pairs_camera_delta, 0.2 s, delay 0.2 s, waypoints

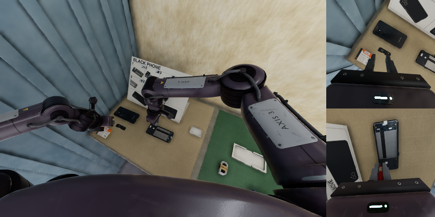R -40 82 687, 0 59 81, -47 72 -52, 10. L -287 73 617, 0 16 99, 100 0 0, 30. Base. Head 5 54. Camera 1514, 0 -59 -81

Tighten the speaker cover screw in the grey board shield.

R: position x=+0 y=+0 z=+0 rotation rx=-0.2 ry=-29.6 rz=-40.9 grip=-10 | L: position x=+0 y=+0 z=+0 rotation rx=-0.2 ry=+0.2 rz=-0.5 | base forward=+0 left=+0 turn_left=+0.0 | head pan=+0.1 tilt=+0.0
